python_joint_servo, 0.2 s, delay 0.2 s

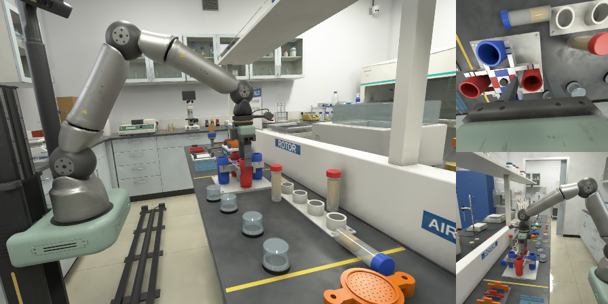R joints 3 24 0 97 0 58 -1, 559 -31 100, 1 0 -100, -4 -100 0, 58. Torso joints 446. Camera 342 -735 283, 22 96 -20, 97 -23 -5
arm.servo_j([0.059, 0.423, 0.000, 1.692, -0.002, 1.018, -0.018])
arm.gripper.move(0.058)
torso.move(0.446)

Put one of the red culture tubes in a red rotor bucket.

arm.servo_j([0.060, 0.415, 0.000, 1.680, -0.002, 1.040, -0.020])
